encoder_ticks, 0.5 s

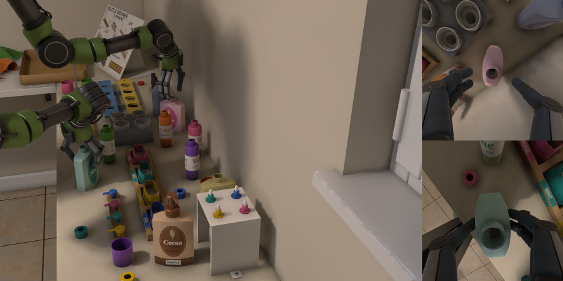R joints -40 -11 100 41 -95 65, 279 53 83, 10 18 -98, 89 -46 1, 48, tips 0 -33 145, 12 32 146, -12 32 147. L joints 11 17 80 -23 -65 -143, 613 359 153, -1 -1 -100, 72 70 -2, 67, tips 0 43 145, 12 -42 147, -12 -42 147. Torso joints 837. Base. Camera 281 -1305 812, 25 86 -45, 96 -27 0
1591,1926,3189,2511,970,2787,48,0,-33,145,12,32,146,-12,32,147,2169,2244,2961,1790,1307,424,67,0,43,145,12,-42,147,-12,-42,147,837,0,0,2048

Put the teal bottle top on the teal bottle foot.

1592,1927,3215,2508,936,2784,26,0,-22,144,12,23,146,-12,24,146,2169,2244,2961,1790,1307,424,68,0,43,145,12,-42,147,-12,-42,147,837,0,0,2048
